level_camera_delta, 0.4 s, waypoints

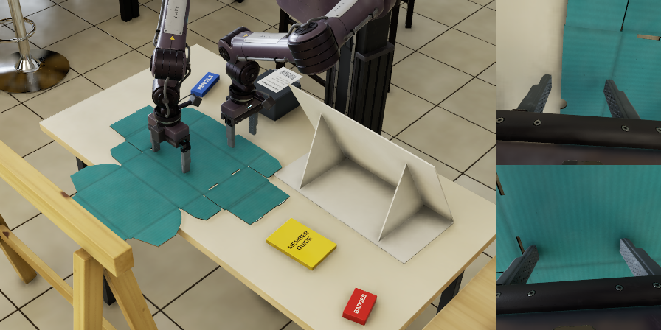R -200 1225 1481, -1 100 -1, 71 0 -71, 109. L -14 1203 1544, -1 100 -2, -70 -2 -72, 70. Base. Camera 1240, 0 65 76, 100 0 0

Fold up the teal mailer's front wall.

R505517506502498500501 L501517502485500516490 B500500500
